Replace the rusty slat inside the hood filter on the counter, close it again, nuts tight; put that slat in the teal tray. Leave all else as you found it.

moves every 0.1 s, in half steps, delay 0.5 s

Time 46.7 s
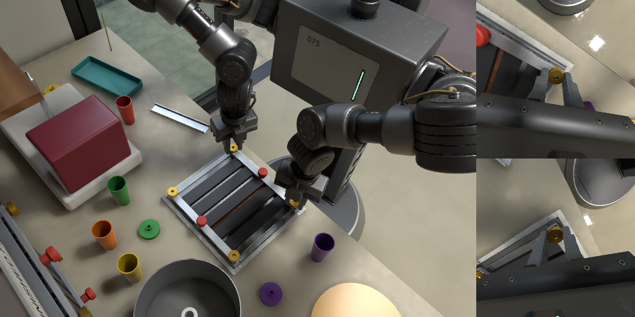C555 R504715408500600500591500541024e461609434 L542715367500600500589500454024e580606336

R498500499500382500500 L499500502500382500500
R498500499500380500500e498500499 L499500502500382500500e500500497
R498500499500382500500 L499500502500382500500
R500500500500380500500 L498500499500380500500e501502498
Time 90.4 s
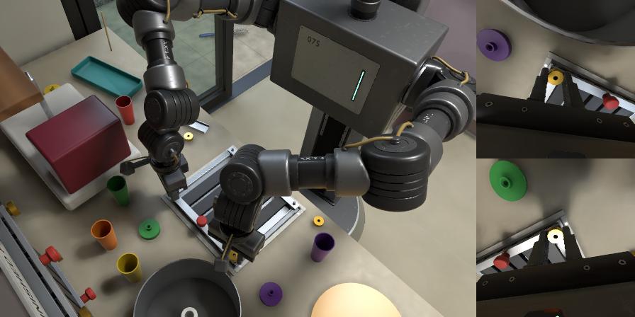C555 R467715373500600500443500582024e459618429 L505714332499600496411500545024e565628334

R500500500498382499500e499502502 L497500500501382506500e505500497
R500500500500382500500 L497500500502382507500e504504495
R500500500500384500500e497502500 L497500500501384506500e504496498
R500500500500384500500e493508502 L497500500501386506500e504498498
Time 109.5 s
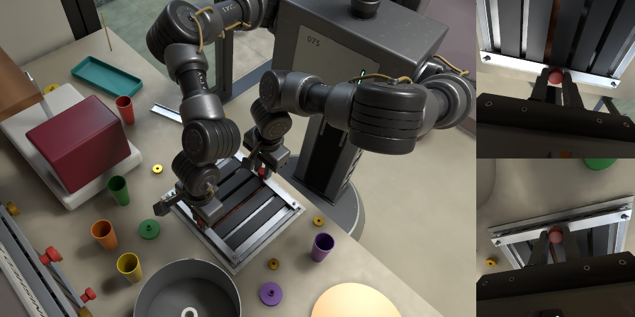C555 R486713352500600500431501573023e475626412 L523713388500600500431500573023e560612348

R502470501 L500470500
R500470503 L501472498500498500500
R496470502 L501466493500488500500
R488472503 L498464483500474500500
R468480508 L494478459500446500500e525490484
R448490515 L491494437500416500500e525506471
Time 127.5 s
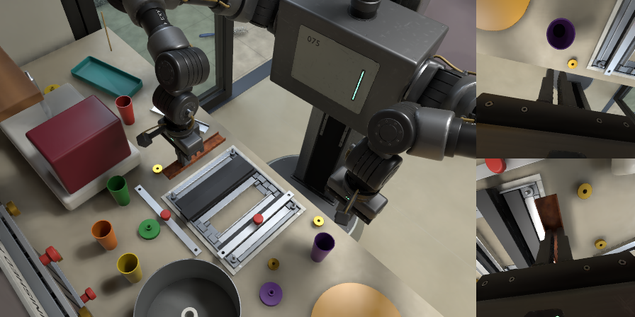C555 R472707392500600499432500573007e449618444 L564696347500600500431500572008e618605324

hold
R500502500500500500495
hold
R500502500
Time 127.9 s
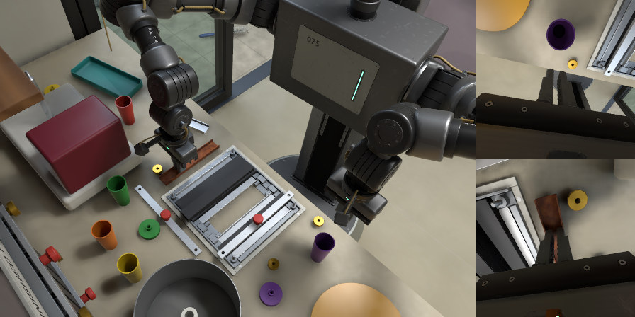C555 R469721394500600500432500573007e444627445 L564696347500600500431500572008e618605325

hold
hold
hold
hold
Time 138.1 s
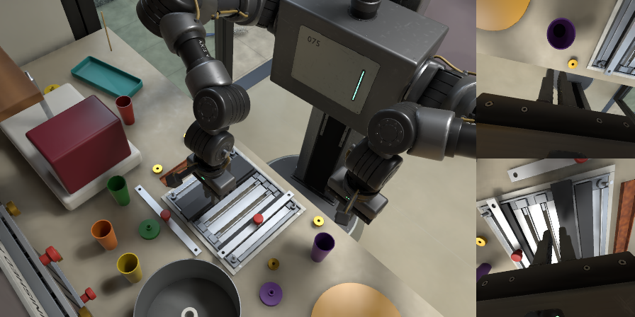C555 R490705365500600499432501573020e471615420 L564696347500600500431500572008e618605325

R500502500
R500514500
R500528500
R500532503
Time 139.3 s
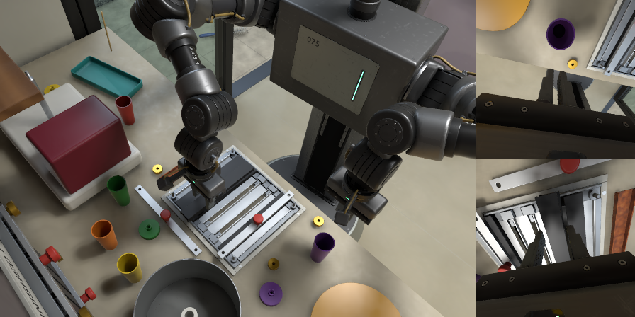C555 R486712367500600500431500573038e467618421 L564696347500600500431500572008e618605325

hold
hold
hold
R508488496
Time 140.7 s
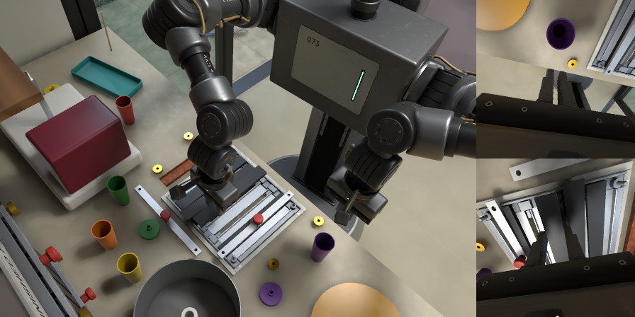C555 R495711360502600502432500573029e475619415 L564696347500600500431500572008e618605325

hold
hold
R500516500
R500530500
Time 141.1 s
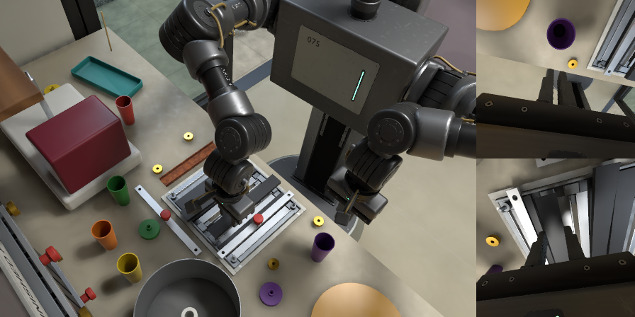C555 R503712355503600503432499573029e482622410 L564696347500600500431500572008e618605325

R500526500
R500516500500500497500
R500506500
R498502499
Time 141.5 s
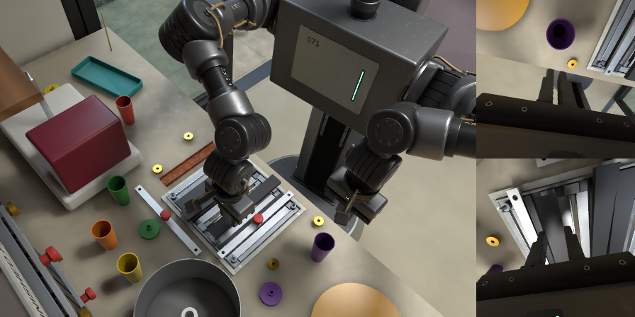C555 R503712355503600503432500573029e482622410 L564696347500600500431500572008e618605325

R497502498499500502500
hold
R498500499498500503500
R500500500496500505500
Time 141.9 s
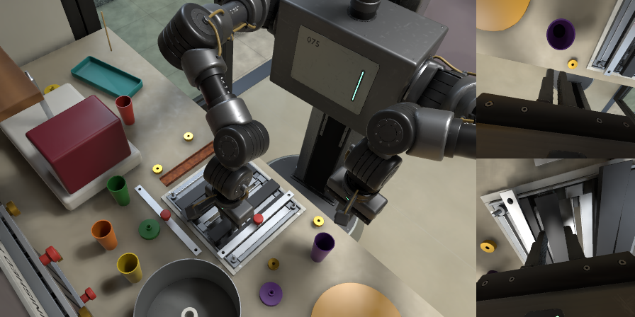C555 R503717355503600503432500573029e481625409 L564696347500600500431500572008e618605325

R500502500
R500502500498500503510
R502502501499500502507
hold
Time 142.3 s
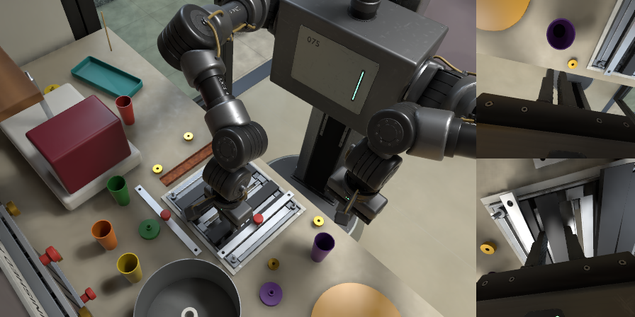C555 R502718354503600502432500573029e481626408 L564696347500600500431500572008e618605325

hold
hold
hold
hold
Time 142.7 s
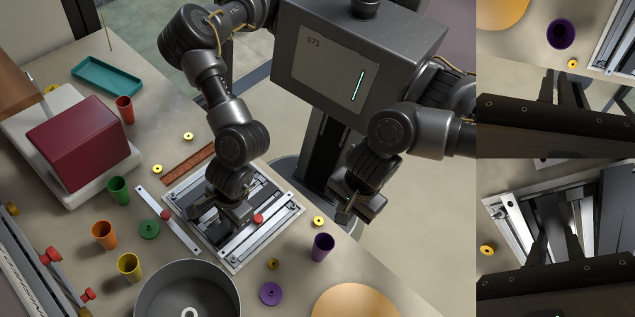C555 R502718354500600500432500573029e481625409 L564696347500600500431500572008e618605325

R499480502
R496462505e502468514
R477456520
R456462537500504500500
R440474547
R436488549500504500500
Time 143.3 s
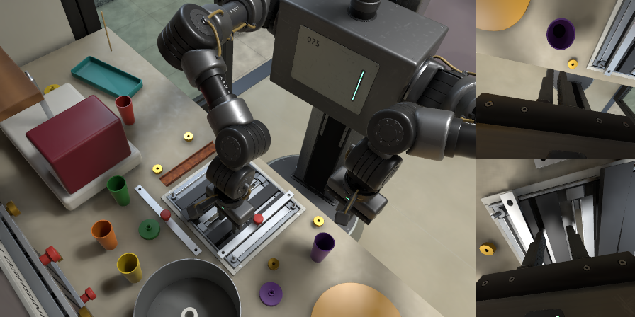C555 R502718354500600500432500573036e481625409 L564696347500600500431500572008e618605325

R449494539500504500500
R467496525
R484498513
hold
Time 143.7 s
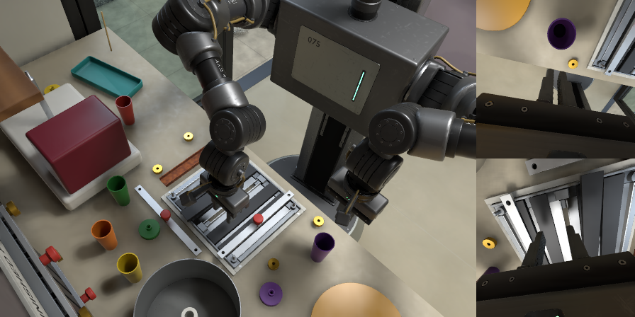C555 R498710358500600500432500574036e477618414 L564696347500600500431500572008e618605325

hold
hold
R502514501500502500500
R502528501
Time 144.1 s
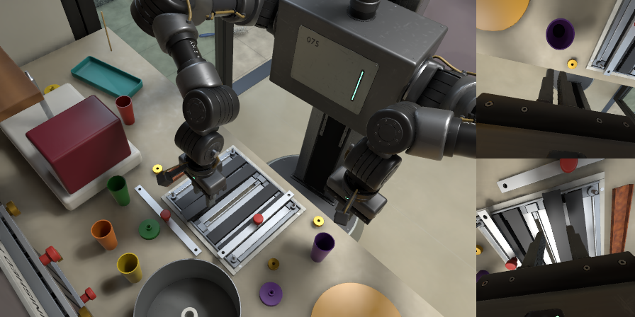C555 R486708367500600499434501575036e467616423 L564696347500600500431500572008e618605325

R500534500
R501528498
R501518498
R502512501
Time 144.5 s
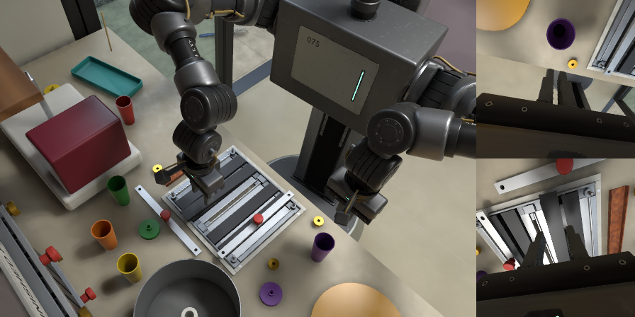C555 R486708367500600500434500575036e467616423 L564696347500600500431500572008e618605325

hold
R500502500500500500488
R498502499
hold
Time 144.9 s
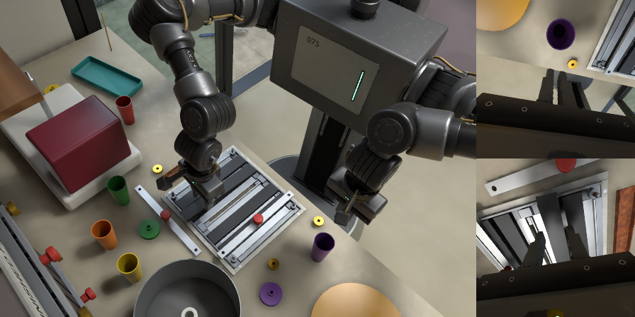C555 R486715367500600500435500576036e466620422 L564696347500600500431500572008e618605325

hold
hold
hold
R502500501500500500494
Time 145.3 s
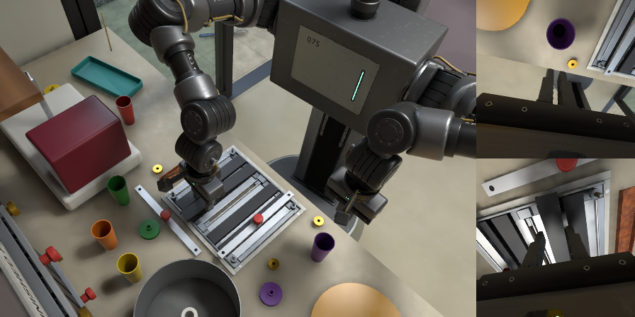C555 R486716367500600500435500576036e466622421 L564696347500600500431500572008e618605325

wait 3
R504488498
R511480493501498498500
R527484485502496497500
R540492478505496497500e535494474
R540498478504496498500
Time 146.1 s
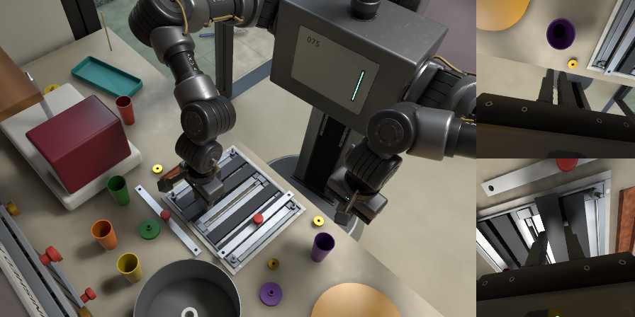C555 R486716367500600500435500576029e466622421 L564696347500600500431500572008e618605325

R531500484502496497500
R516502492
R504500498
hold
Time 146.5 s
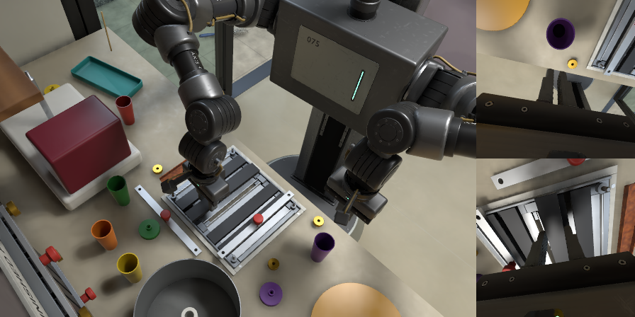C555 R490713365502600501433500575029e468620420 L564696347500600500431500572008e618605325

hold
R500510500500498500500
R500520500
R500518500
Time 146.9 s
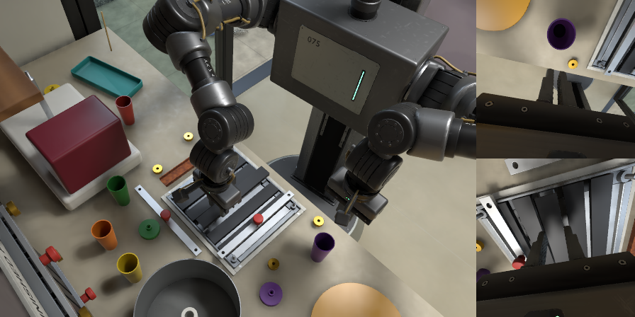C555 R496713362503600503432500573029e474621415 L564696347500600500431500572008e618605325

R500512500
R500508500
R498504499
R497500498
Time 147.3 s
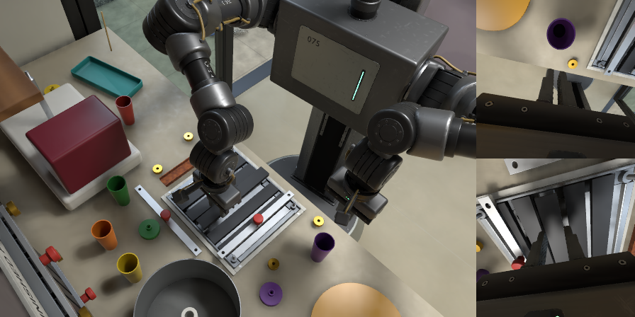C555 R496715362503600503431500573029e474621415 L564696347500600500431500572008e618605325

R497500498499500502500
R498502499498500503500
R500502500496500505500
hold
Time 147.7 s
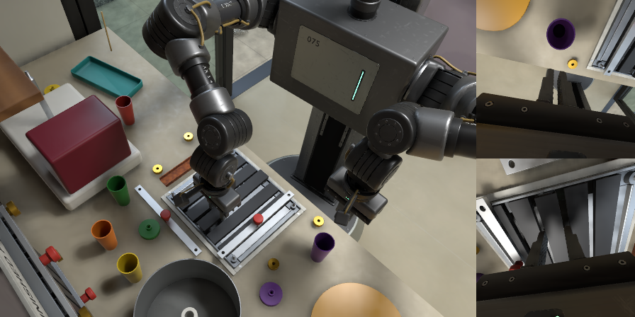C555 R496717362503600503431500573029e473623414 L564696347500600500431500572008e618605325

R500500500498500503510
R500502503499500502507
hold
R502500501
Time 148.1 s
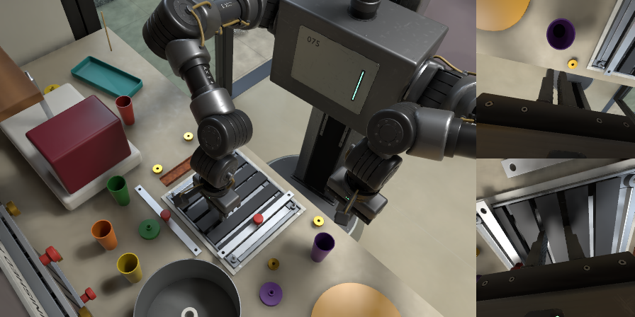C555 R495718361502600502431500573029e473623414 L564696347500600500431500572008e618605325

hold
hold
hold
hold
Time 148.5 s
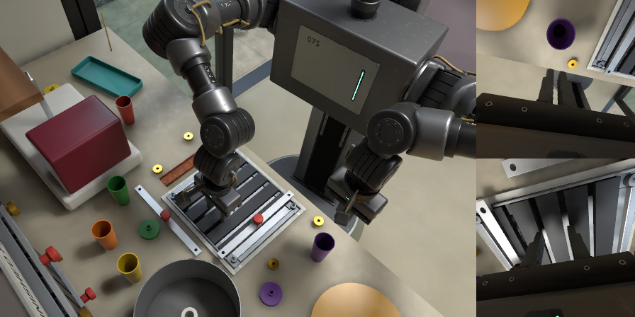C555 R495718361500600501431500573039e473623414 L564696347500600500431500572008e618605325

hold
R500482500 L485502503500484500530
R497462500 L465504506500466500500
R482452501 L441508510500444500500
R466450498 L423512513500426500500e420502514
R448460498 L414514516498416499500e412504518
R435470495 L409514515498410499500e411510519
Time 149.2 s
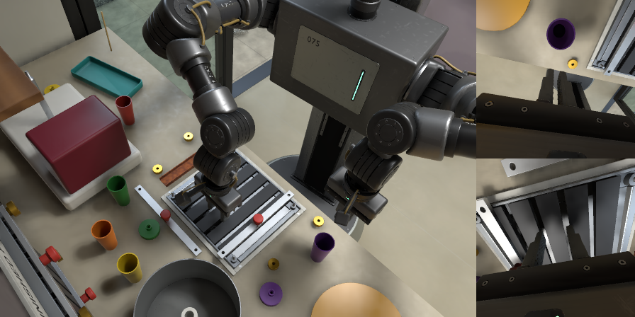C555 R495718361500600501431500573036e473623414 L564696347500600500431500572008e618605325

R427482493 L409514515499408502500e416518520
R424488493 L410514514499408502500e420522521
R425492495 L416514513499414502500e424524522
R430494496 L423512513499422502500e433522524
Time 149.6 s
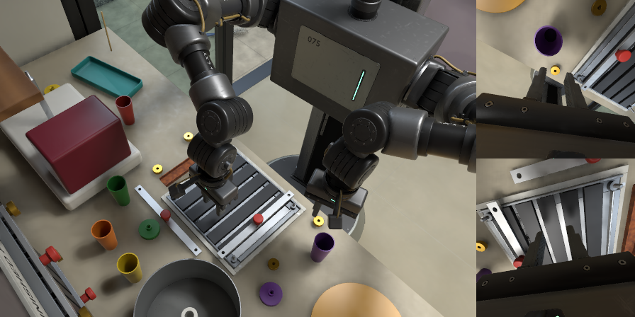C555 R492709361500600500431500573036e473617417 L552698349500600500408500540038e606605326

R447496496 L443508511502442501500
R462496496 L464506507502462501500
R482496496 L486502502499482502500
L497500500
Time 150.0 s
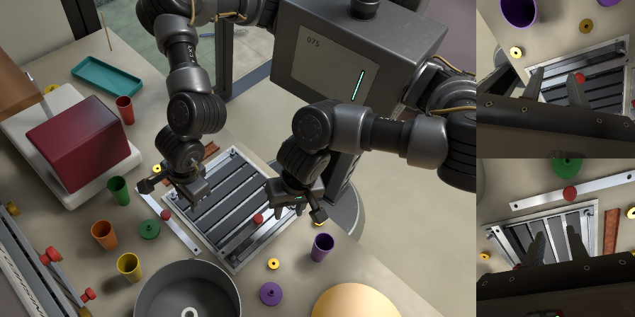C555 R477704360500600501431500573036e471616420 L533701352501600500404501472038e586609331

hold
hold
R499516502 L500512500500500500500
R500532500 L501524498
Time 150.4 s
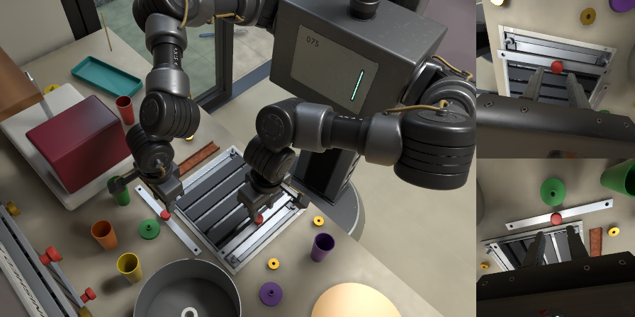C555 R464703359500600501431500573036e469617421 L519703355501600500426501433038e575613335

R500548500 L501528498
R500554500 L501526498
R500546500 L502524501
R500532500 L502522501
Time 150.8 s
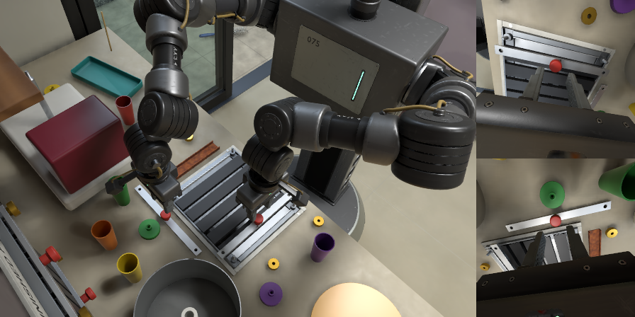C555 R464703359500600501431500573036e470617420 L519703355500600500427500432038e574613335

R502520501 L500518500
R502514501 L500514500
R501508498 L500508500
R500504500498500499480 L502504501500500500478
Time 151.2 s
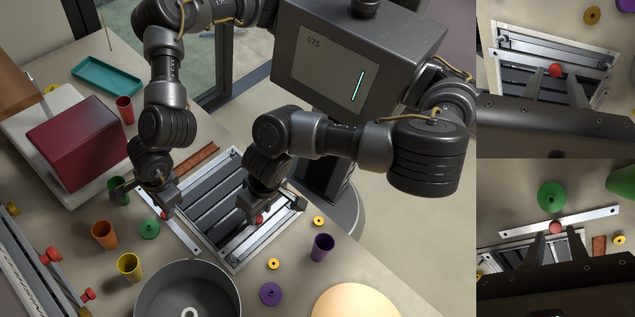C555 R463712359500600501431500573036e467623419 L519708354500600500427500431038e573617334

hold
R502502501 L500500500
hold
hold
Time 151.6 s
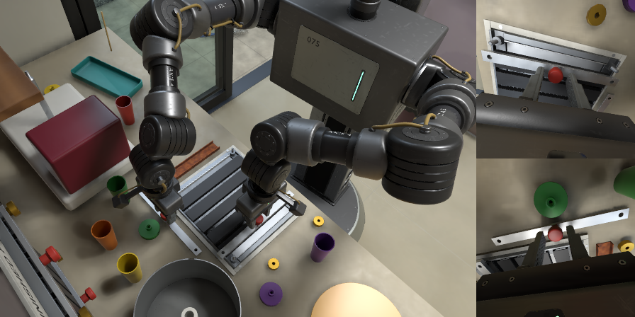C555 R464718359500600501431500573036e466626418 L519713354500600500427500431038e572620333

R500502500500500500492
L500500500500500500492
hold
hold
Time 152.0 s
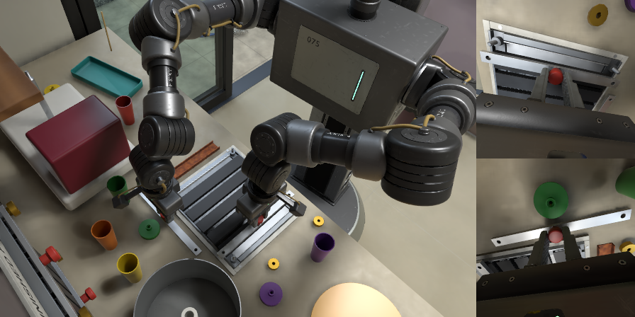C555 R464718359500600500431500573023e466626419 L519713355500600500427500431023e572621333

R500484500 L500476500
R501466498 L501454506500506500500
R508452499 L503448528500536500500e507454521
R517446498 L508454552500568500500e499452530
R527446495 L509468566500586500500e492462532
R536448490 L508484570500594500500e486472530
R550462486 L507492572500598500500e482474532
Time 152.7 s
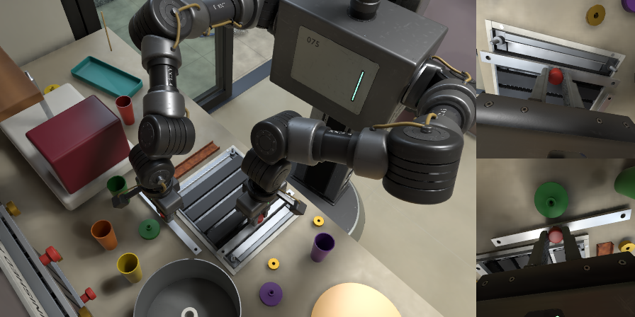C555 R463716359500600500431500573023e466626419 L519710354500600500427500432023e572619333

R560478481 L507492572501598498500e482474536
R559488483 L508490570501596498500e483478535
R552490485 L508490567502592501500e486478534
R541492489 L508494552502570501500
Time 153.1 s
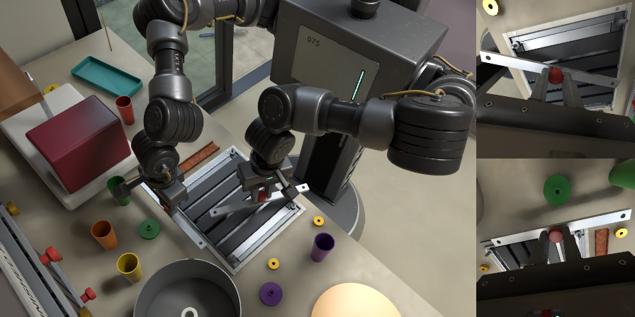C555 R468705358500600500431500573023e469619420 L521702366500600500403500477023e573610338

R532494492 L504496534500546500500
R519496495 L502498517500524500500
hold
hold
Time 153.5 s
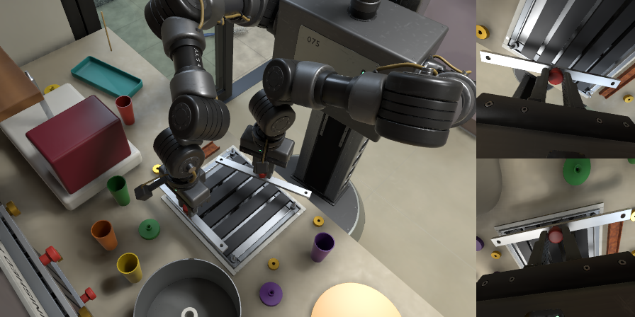C555 R480700354500600500431500573023e476616417 L522700381500600500413500549023e568605346

hold
R500516500 L500516500
R500534500 L500534500
R498540499 L498540499
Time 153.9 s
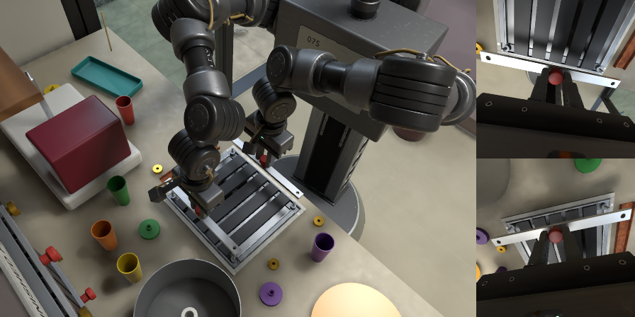C555 R486699353500600500431500573023e479615415 L523699388500600500432500573023e566602351

R498532499 L498532499
R502522501 L502520501
R502510501 L502510501
R502506501 L502508501
R500506500 L500508500
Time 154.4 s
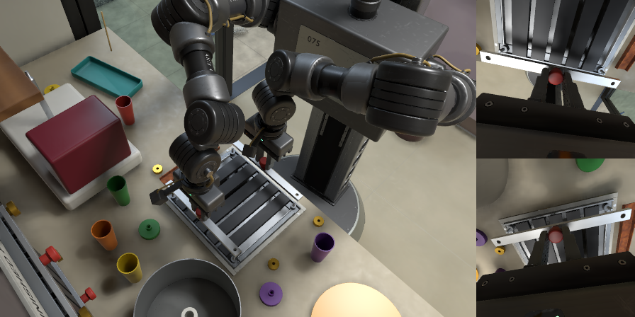C555 R486703353500600500431500573023e478617414 L523703388500600500431500573023e565605350

R500504500
L500500500
hold
hold
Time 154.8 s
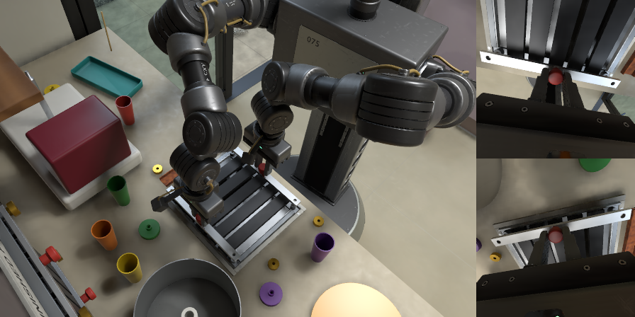C555 R486708353500600500431500573023e477621413 L523708388500600500431500573023e562608349

hold
R500506500 L500506500
R500512500 L500512500
R499514502 L500514500
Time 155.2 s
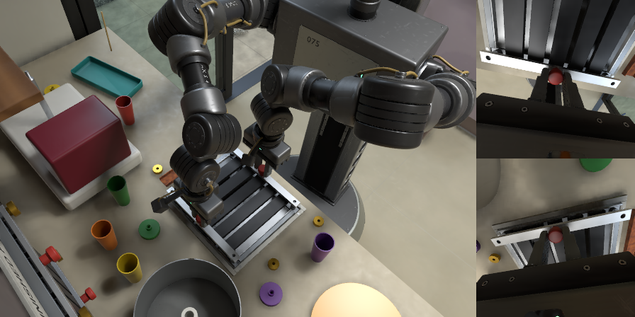C555 R486709352500600500431500573023e477621413 L523709387500600500431500573023e562609349

R500512500 L500512500
R502508501
R502504501500500500515 L502504501500500500515
hold
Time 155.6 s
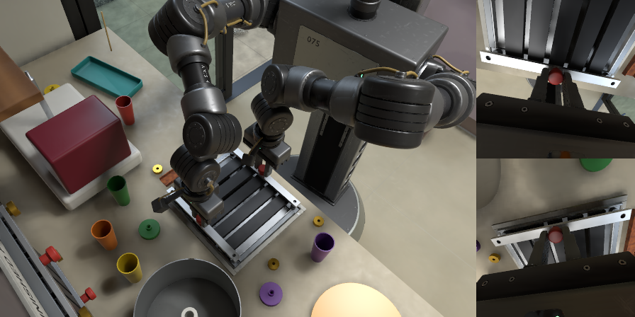C555 R486710353500600500431500573023e477622413 L523710387500600500431500573023e562610349

R500500500 L500502500
hold
R500502500
hold
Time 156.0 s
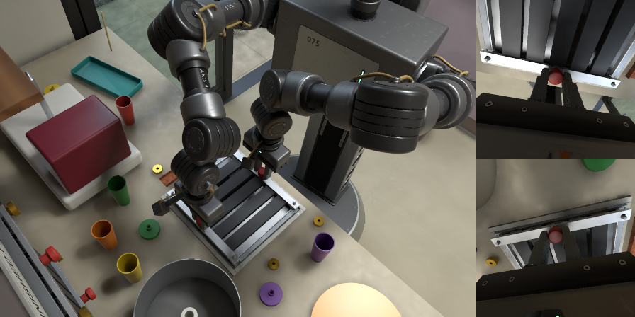C555 R486713353500600500431500573023e476623412 L523713387500600500431500573023e561612349

hold
hold
hold
R495482506499494502500 L501480496
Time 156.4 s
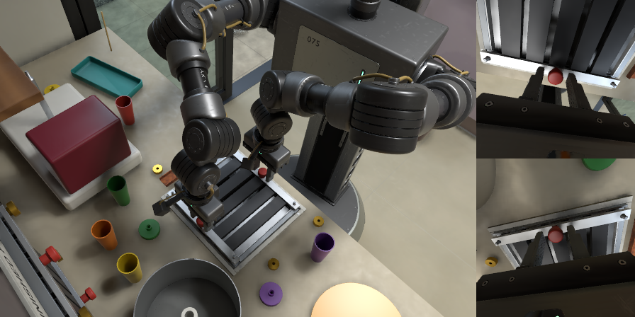C555 R486713353500600500431500573038e476623412 L523713387500600500431500573038e560612348

R488466516499484502500 L502464484
R474470536500464500500 L506470454e536478480
R461486553500444500500 L508488422e543492465
R451496563500430500500 L506498408e546502457
R444500571502424501500 L507502404e546506457
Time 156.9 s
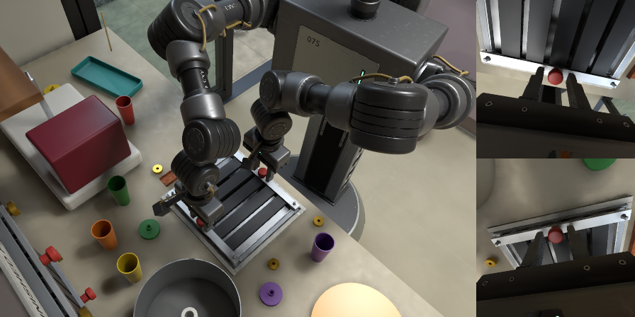C555 R486713353500600500431500572038e476624412 L523713387500600500431500573038e560612348

R445500574503422500500 L509500405e545504462
R446498575501420498500e446490565 L510498406
R447498573500422500500e438506569 L509500408
R446500572500424500500e441510568 L507500407
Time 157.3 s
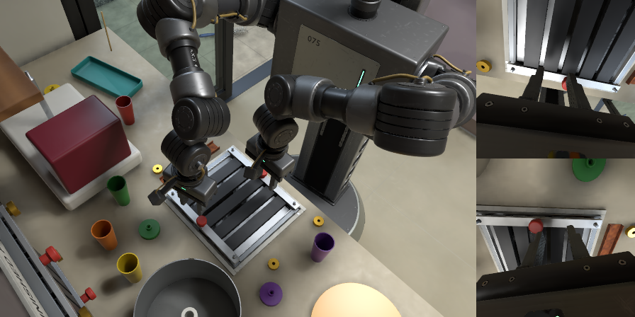C555 R479708362500600499411500546038e471617419 L524708375500600500431500573038e568608344

R448500566500428500500e452506564 L508500409
R452500561502434501500e460508560 L509500411
R466500547502448501500e470512545 L508500432
R478500531500466500500e481508531 L505500455
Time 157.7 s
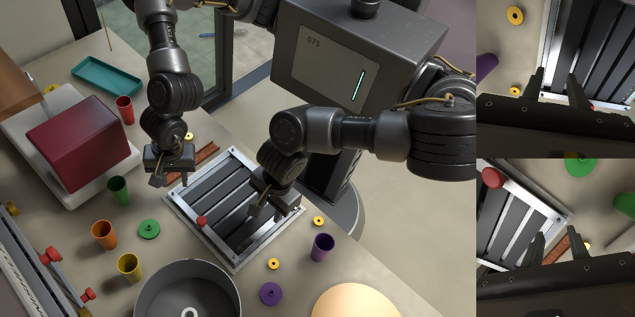C555 R467708378500600500401500488038e460612433 L526708354500600501431499573038e578609335

R489500517500482500500 L501500476
hold
hold
hold
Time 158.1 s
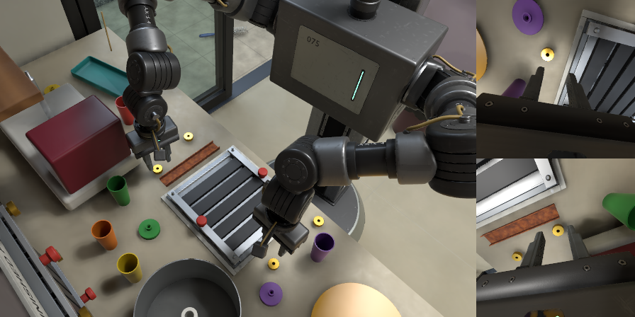C555 R456708392500600500419499441038e449614448 L528708335500600501431499573038e584611330

hold
R500526500 L499526502
R500552500 L500552503
R498560499501500498500 L500560500
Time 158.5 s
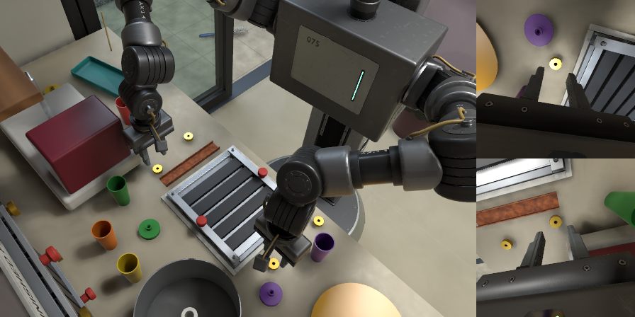C555 R454708395500600499427499431038e446615452 L528708330500600500431500573038e586612329

R498552499 L498552499
R500536500 L500536500
R502518501 L502518501
R502506501 L502506501e498516493
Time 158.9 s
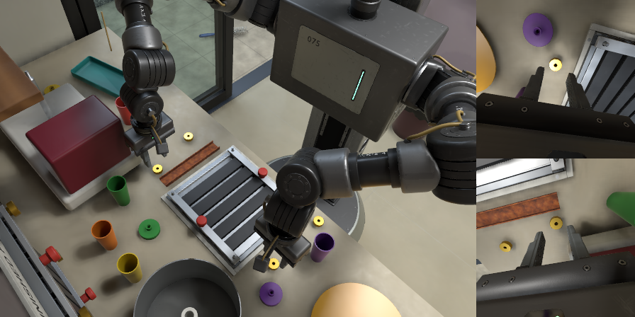C555 R454712395500600500427499432038e446616452 L528712331500600500431500573038e585613329

R502504501500500500480 L502504501500500500480e502516491
Le502510494
R500502500
R500500500 L500500500
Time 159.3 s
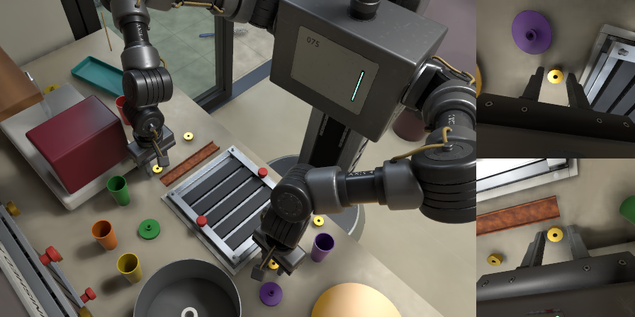C555 R454721394500600500427500432038e444623449 L528721330500600500431500573038e583620326

hold
hold
R500500500500500500493 L500500500500500500493
R500500500500500500504 L500500500500500500504
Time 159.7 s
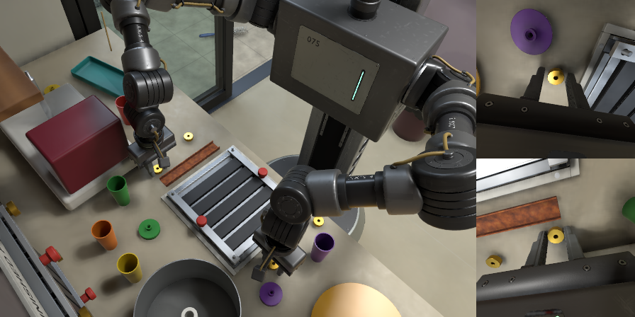C555 R454722394500600500427500432025e444624448 L528722330500600500431500573029e583623325

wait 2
R500488500 L500474500
R500476500 L497448500500494500500
R503470500500498500500 L492432501500470500500
R504468498500496500500 L485434503498440499500
R505462491500490500500 L478456503498414499500
R507458485500484500500 L472482503501396498500
